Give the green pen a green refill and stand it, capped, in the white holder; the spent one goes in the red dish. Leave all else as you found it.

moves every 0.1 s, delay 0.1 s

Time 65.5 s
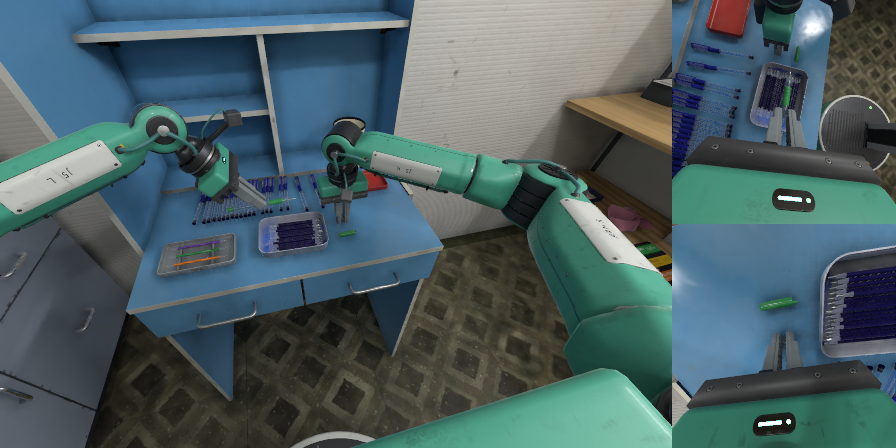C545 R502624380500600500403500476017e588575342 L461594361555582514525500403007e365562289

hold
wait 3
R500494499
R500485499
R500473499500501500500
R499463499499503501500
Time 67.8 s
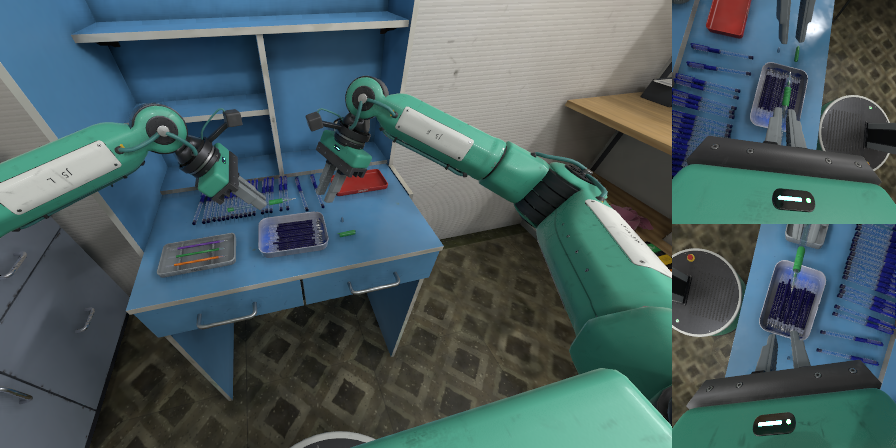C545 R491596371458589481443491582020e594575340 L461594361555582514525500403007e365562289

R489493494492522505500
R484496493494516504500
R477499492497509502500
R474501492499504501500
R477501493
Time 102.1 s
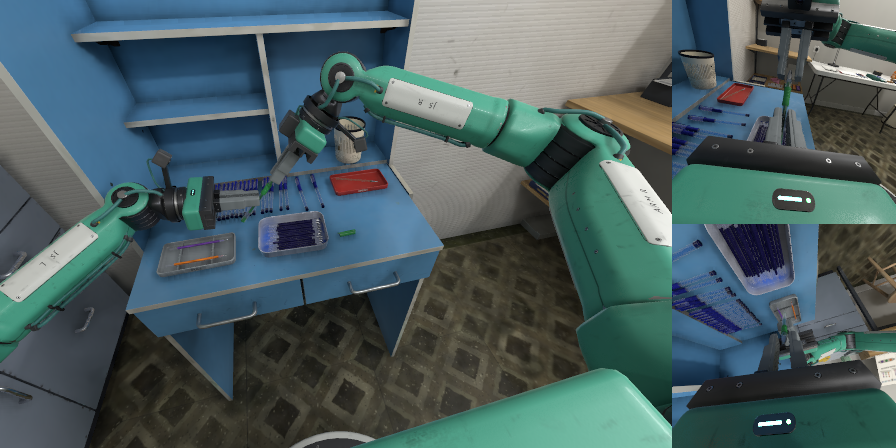C544 R468578364438576484515491401016e589555343 L460590360596512524524500403007e361602269

hold
R500500499504496501500
R500500499511488503500
R500499499519477505500
R501498499527467507500
R500499499532460508500
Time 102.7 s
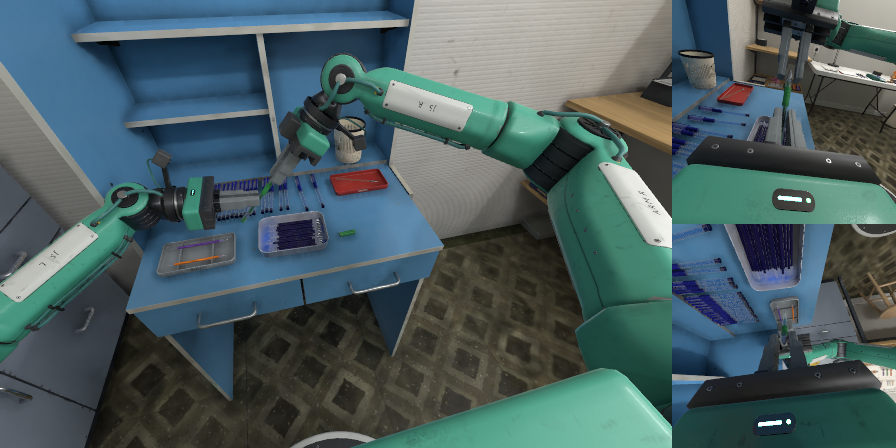C544 R468578364437576485531507405015e589556343 L460590360596512524524500403007e361602269

R500500499533458508500
R500499499534458508500
R500499499534458509500
R500499499534458509500e496507501
R501499499534458509500
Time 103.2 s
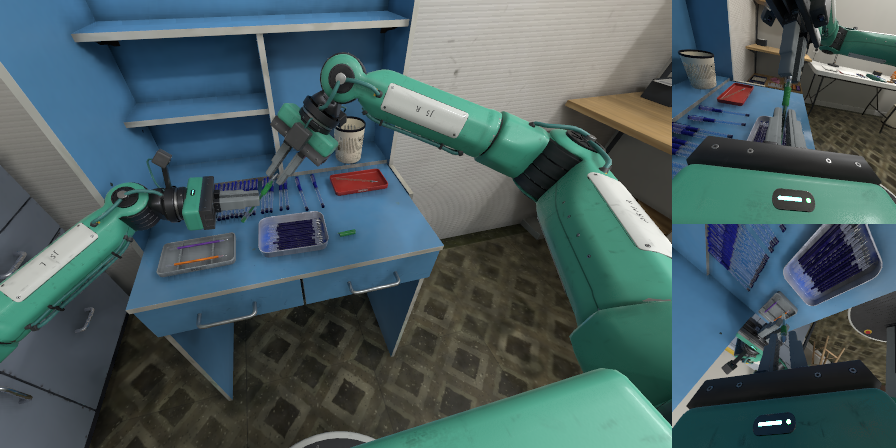C544 R468578364437576484578559478015e587562344 L460590360596512524524500403007e361602269

R501499499534458509500
R501500499534457509500
R500499499533458508500
R500499499534458508500
R500499499534458509500
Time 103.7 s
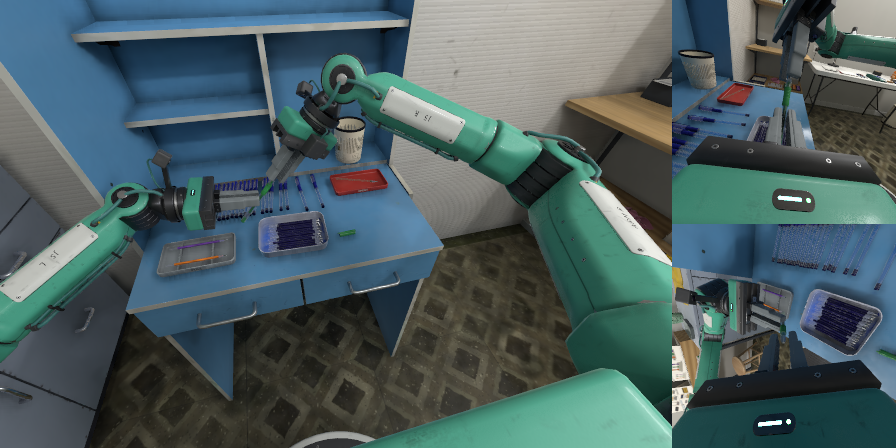C545 R468578364438577484549554568015e586567344 L460590360596512524524500403007e361602269

R500499499534458509500
R500500499534458509500
R500499499534458509500
R500499499534458509500
R500499499534457508500
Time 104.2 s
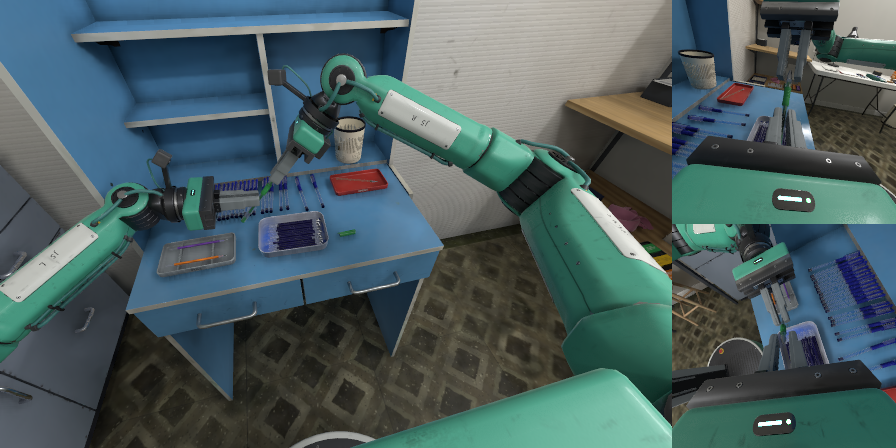C544 R468578364437576485477500597015e585571344 L460590360596512524524500403007e361602269

R501499499534458508500
R501499499533458509500
R500499499534458509500
R500499499534458508500
R500499498534458508500
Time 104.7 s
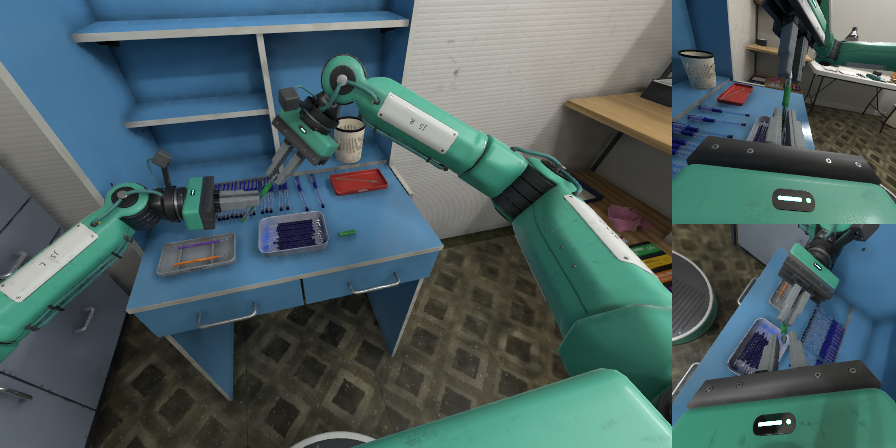C544 R468578364437576485428450547015e583574344 L460590360596512524524500403007e361602269

R500500499533458508500
R500500499534457509500
R501499499534458509500
R501499499530462508500
R501499499524471506500
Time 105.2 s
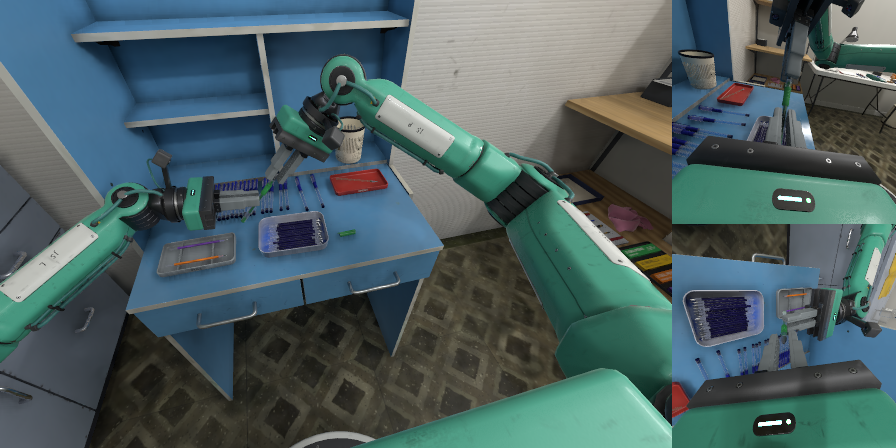C545 R468578364437576484436438454015e582577344 L460590360596512524524500403007e361602269

R500499499515482503500
R500499499507492501500
hold
hold
R501499499500500500485
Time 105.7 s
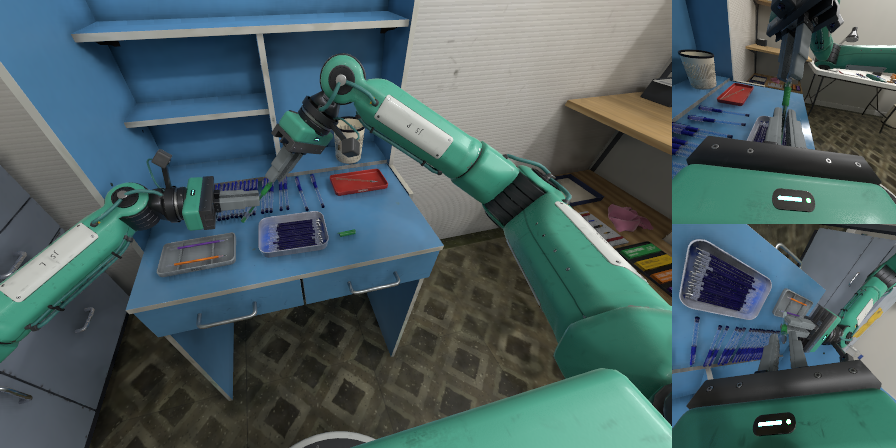C544 R468578364438577485458450424015e581578344 L460590360596512524524500403007e361602269

hold
hold
hold
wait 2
R500499499499501500500
R500499499493508499500
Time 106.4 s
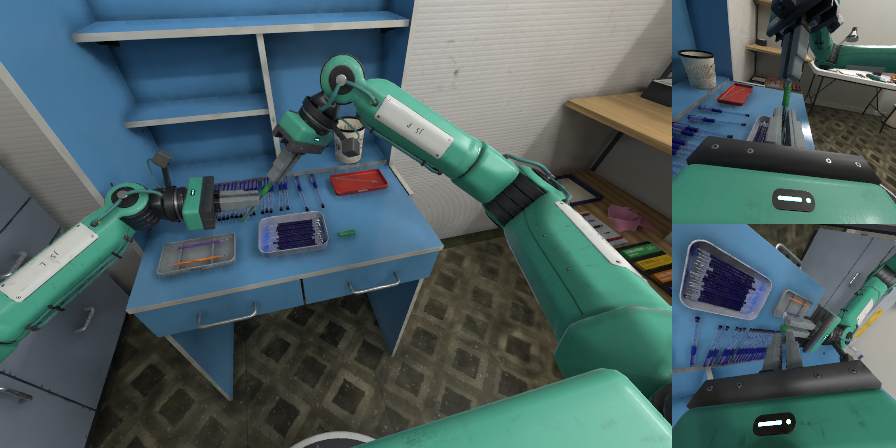C544 R468578364438577485457450425007e581578344 L460590360596511524524500403007e361602269

R500499499486518497500
R501499499477529494500
R501499499471537493500
R501499499467541492500e504494500
R501499499466542491500
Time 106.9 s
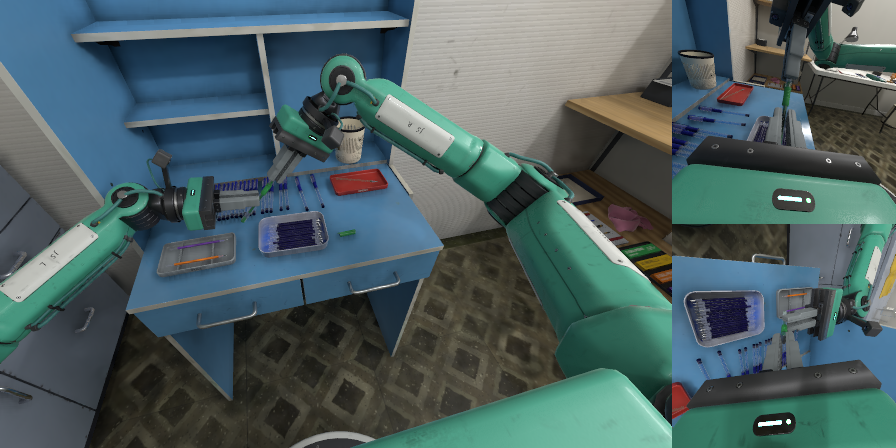C545 R468578364437576484426435482007e582576344 L460590360596512524524500403007e361602269

R501499499466542491500
R500499499467542492500
R500499499467542492500
R501499499466543491500
R501499499466542491500
